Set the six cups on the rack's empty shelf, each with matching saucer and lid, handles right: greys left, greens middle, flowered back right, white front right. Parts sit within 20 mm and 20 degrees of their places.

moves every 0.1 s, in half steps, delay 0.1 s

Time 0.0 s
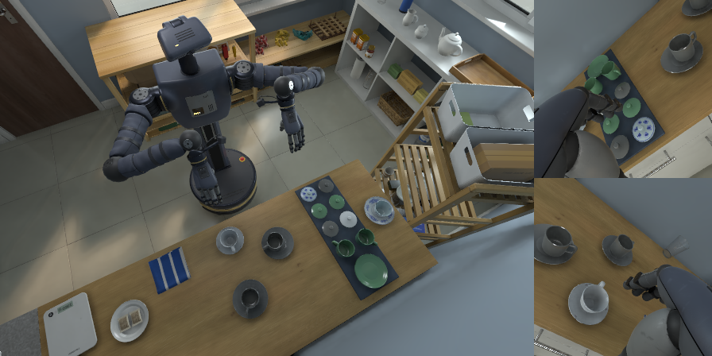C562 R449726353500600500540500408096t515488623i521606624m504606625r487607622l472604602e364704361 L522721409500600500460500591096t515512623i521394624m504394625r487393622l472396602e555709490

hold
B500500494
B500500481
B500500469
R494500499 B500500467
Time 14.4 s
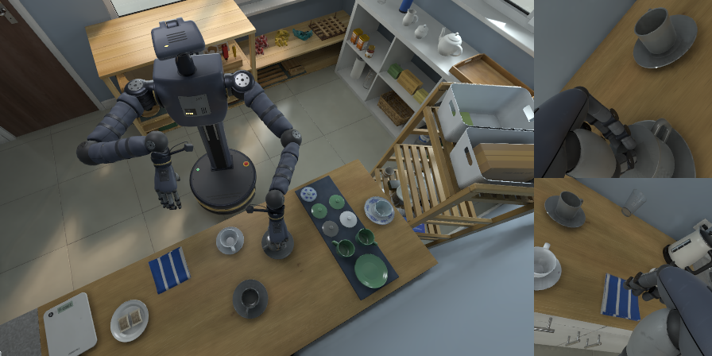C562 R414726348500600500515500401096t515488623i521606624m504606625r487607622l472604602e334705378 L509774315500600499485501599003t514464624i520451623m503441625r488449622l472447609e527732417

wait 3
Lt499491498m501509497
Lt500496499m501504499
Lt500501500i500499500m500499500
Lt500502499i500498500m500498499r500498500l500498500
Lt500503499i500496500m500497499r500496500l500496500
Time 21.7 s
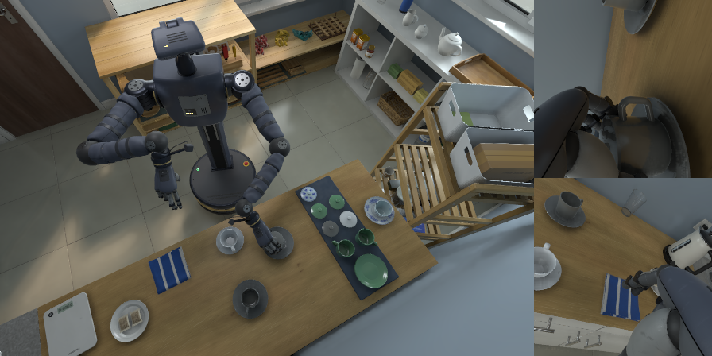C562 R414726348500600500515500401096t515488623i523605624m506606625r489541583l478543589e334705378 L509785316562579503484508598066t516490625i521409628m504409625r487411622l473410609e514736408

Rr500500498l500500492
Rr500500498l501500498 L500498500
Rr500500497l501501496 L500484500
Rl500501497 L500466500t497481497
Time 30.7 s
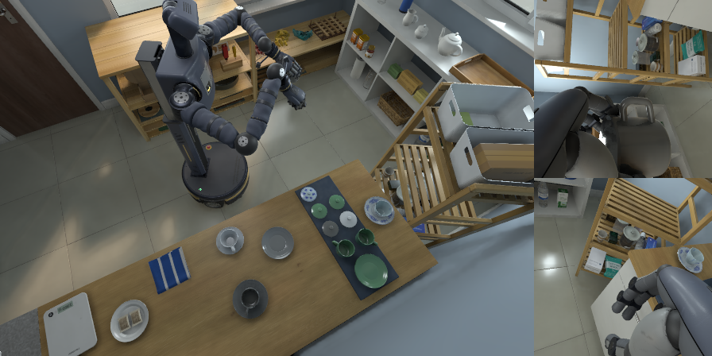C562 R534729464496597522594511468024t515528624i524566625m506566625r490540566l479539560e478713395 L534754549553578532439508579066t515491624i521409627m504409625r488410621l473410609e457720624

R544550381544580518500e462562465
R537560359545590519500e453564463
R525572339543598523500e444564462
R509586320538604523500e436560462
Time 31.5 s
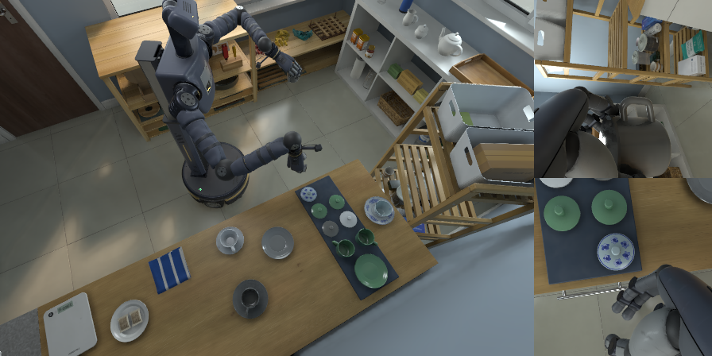C562 R543759397540573556483566426024t515528624i524566625m506566625r490540566l479539560e454739379 L534754549553578532439508579066t515491624i521409627m504409625r488410621l473410609e457720624

R403578318512602523500e427516470
R391564335506594522500e432508474
R386550354504586518500e438502475
R391536374502578518500e445496480
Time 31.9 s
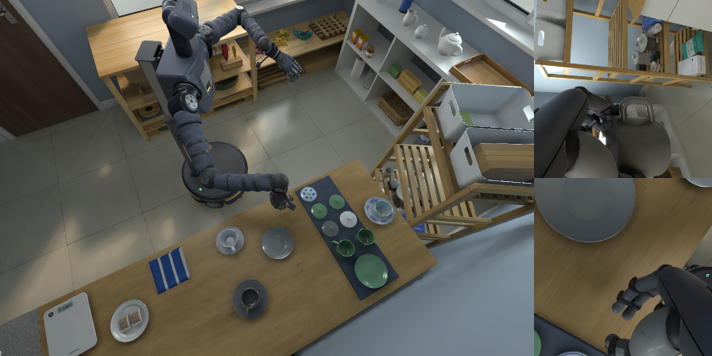C562 R519778351560578519426563477024t515528624i524566625m506566625r490540566l479539560e434743371 L534754549553578532439508579066t515491624i521409627m504409625r488410621l473410609e457720624

R401524397500566514500e457496484
R415516421498554513500
R433510441497542511500
R453504458497530507500
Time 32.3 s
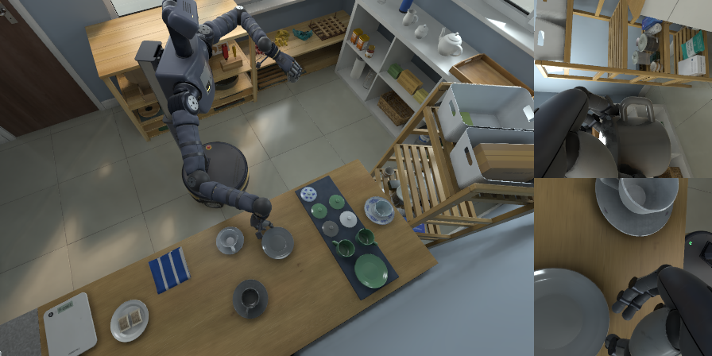C562 R500783330555583494418556512024t515528624i524566625m506566625r490540566l479539560e427742368 L534754549553578532439508579066t515491624i521409627m504409625r488410621l473410609e457720624

R473502479498516504500
R491500494
hold
hold
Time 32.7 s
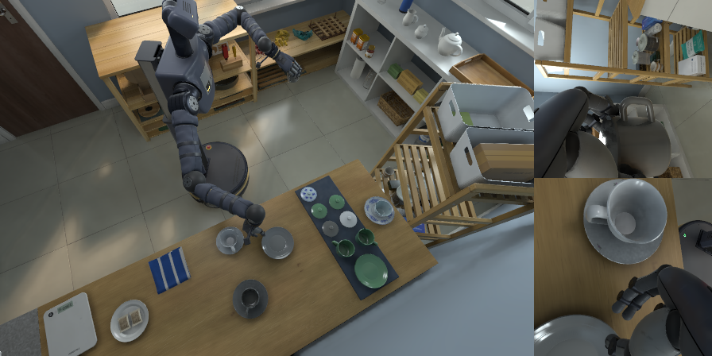C562 R493783324551585485419553524024t515528624i524566625m506566625r490540566l479539560e424740367 L534754549553578532439508579066t515491624i521409627m504409625r488410621l473410609e457720624

R498500501
R500502500
R503512498
R510526496e510498501
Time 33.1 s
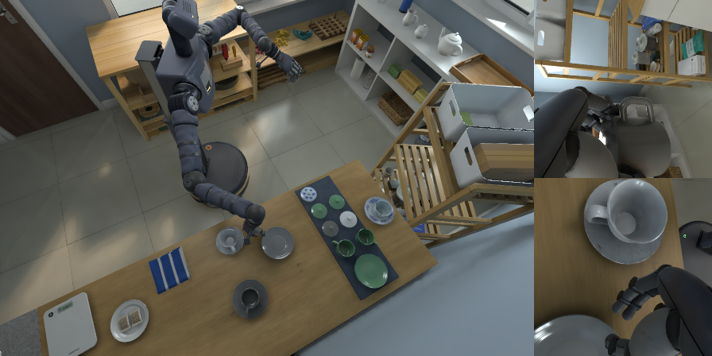C562 R493784324551585485419553524024t515528624i524566625m506566625r490540566l479539560e424741367 L534754549553578532439508579066t515491624i521409627m504409625r488410621l473410609e457720624

R517540494e519502505 Lt500481498i499501500m500514498
R523544491
R523534491
R524516492500500500500
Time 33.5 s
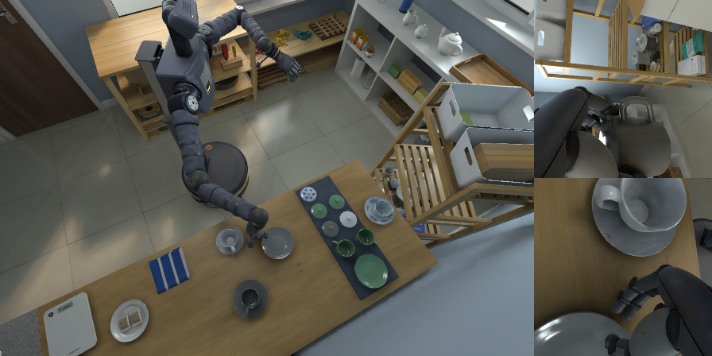C562 R498793322551585485419553524024t515528624i524566625m506566625r490540566l479539560e431742369 L534754549553578532439508579066t516491624i520409627m504410625r487411621l473410609e457720624

R518504496
R512500497
Lt497480498
hold
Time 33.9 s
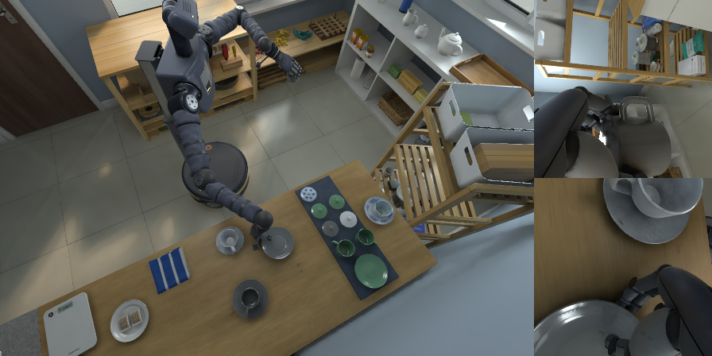C562 R501794321551585485418553524023t515528624i524566625m506566625r490540566l479539560e435741370 L534754549553578532439508579066t516491624i520409627m504410625r487411621l473410609e457720624

hold
Rt500505500i500496500m500495500
hold
Ri500496500m500495500
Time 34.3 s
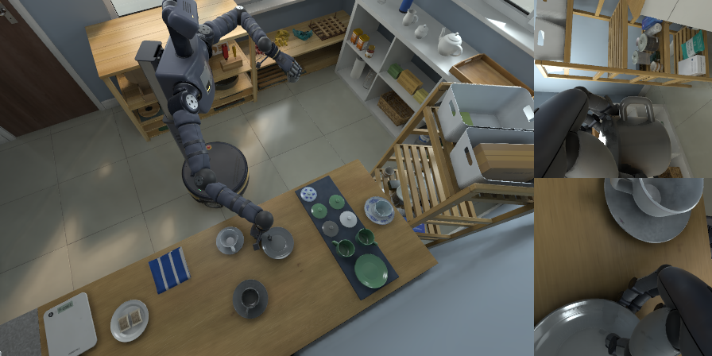C562 R501794321551585485418553524017t515531624i524563625m506563626r490540566l479539560e435741370 L534754549553578532439508579066t516491625i520409627m504410625r487411621l473410609e457720624

Rt500504500i500495500m500500499
Ri500495500
Rt500503500i500497500m500501500
Rt499504500i500501499 Lt496481498i501501500r501504500
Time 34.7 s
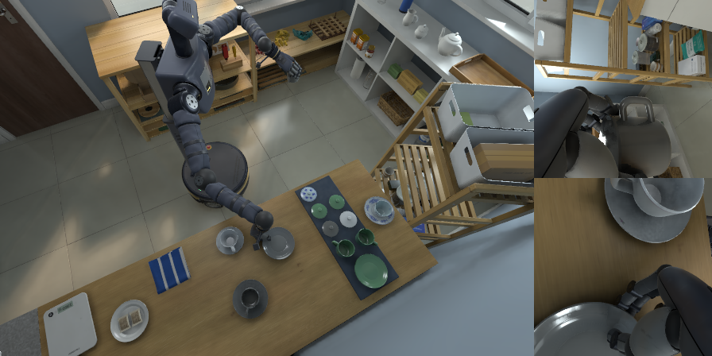C562 R501794321551585485418553524011t516535624i524559626m506563625r490540566l479539560e435741370 L534754549553578532439508579066t516491625i520409627m504410625r487411621l473410609e457720624

hold
Rt500504500i500501500
Rt500504500i500501500
Rt500504500
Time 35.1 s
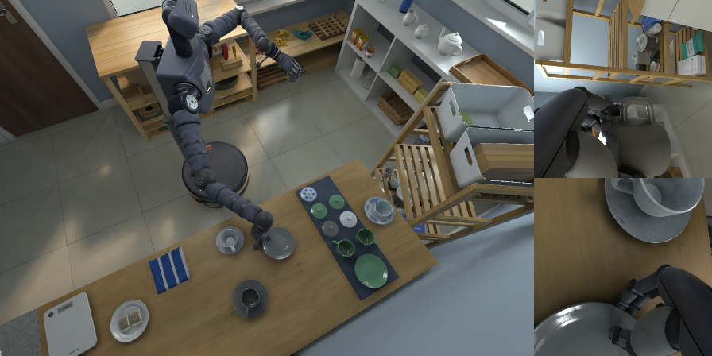C562 R501794321551585485418553524009t515539624i524562625m506563625r490540566l479539560e435741370 L534754549553578532439508579066t515491625i521409627m504410625r488411621l473410609e457720624

Rt500504500
Rt500504499i499496500m500496499
Rt501511495i499492498m499492497r500500497l500500498
Rt502518492i498488497m499489496
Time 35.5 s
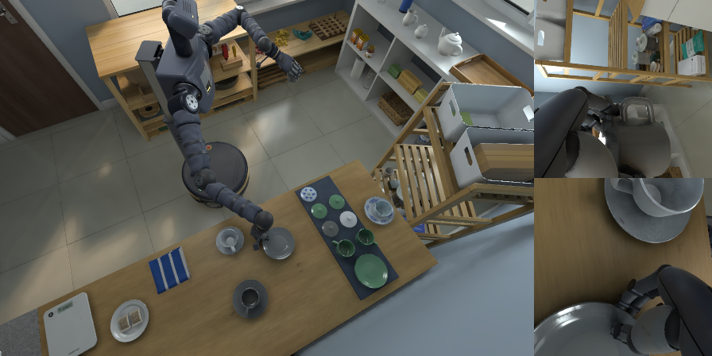C562 R501794321551585485418553524003t515543624i524561625m506561625r490540566l479539560e435741370 L534754549553578532439508579066t515491625i521409627m504410625r488411621l473410609e457720624

Rt503519491i498489496m499490496r500500497l500500497
Rr500500497
Rm500491496r500500497l501500498
Rr500500497l501501498
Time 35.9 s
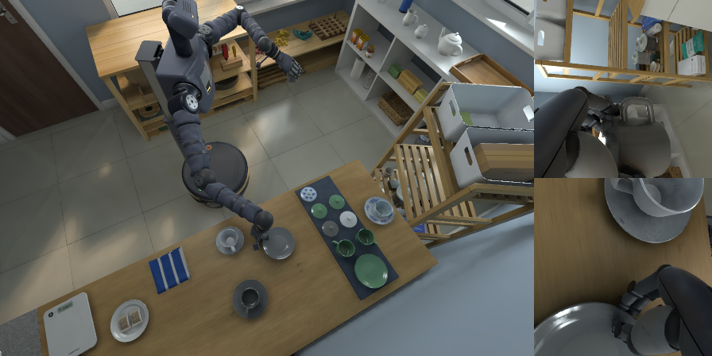C562 R501794321551585485418553524000t515545623i523559625m506559625r490540562l479539556e435741370 L534754549553578532439508579066t515491625i521409627m504410625r488411621l473410609e457720624

Rr500500497l500500498
hold
R499496498498500497500t502517492r500501497l500500498 L495498489500504500500
R497486499496500490500 L491498470500512500500
